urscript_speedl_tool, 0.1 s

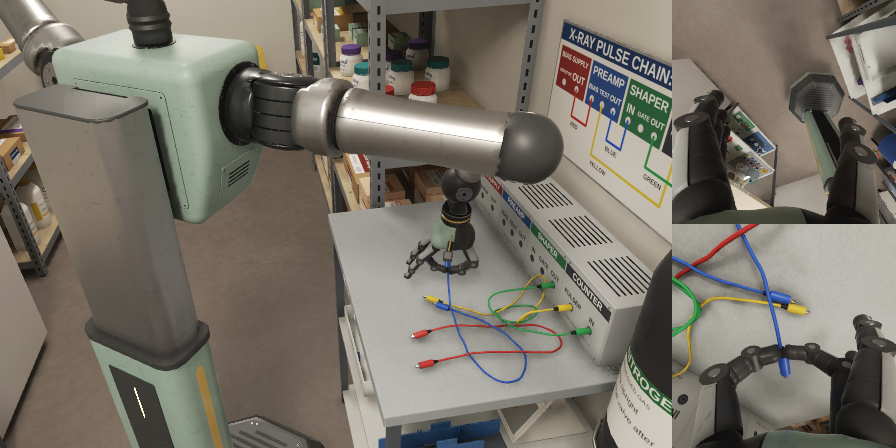R 212 746 956, -4 100 9, -97 -6 21, 1, tips 0 -12 129, 23 82 143, 0 7 130, -23 82 143. L -466 492 1344, 0 100 0, 88 0 -47, 126, tips 0 76 145, 23 -74 147, 0 -74 147, -23 -74 147. Camera 819, -2 54 84, 100 4 0

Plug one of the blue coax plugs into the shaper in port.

speedl(in_tool([-0.113, -0.093, 0.002, 0.16, -0.08, 1.37]), a=5) # right
rq_move(254) # right
set_thumb([0.000, 0.009, -0.005]) # right
set_index([0.000, -0.010, 0.005]) # right
set_middle([0.000, -0.009, -0.003]) # right
set_ring([0.000, 0.000, 0.000]) # right
speedl(in_tool([0.000, 0.000, 0.000, 0.00, 0.00, 0.00]), a=5) # left
rq_move(0) # left
set_thumb([0.000, 0.000, 0.000]) # left
set_index([0.000, 0.000, 0.000]) # left
set_middle([0.000, 0.000, 0.000]) # left
set_ring([0.000, 0.000, 0.000]) # left
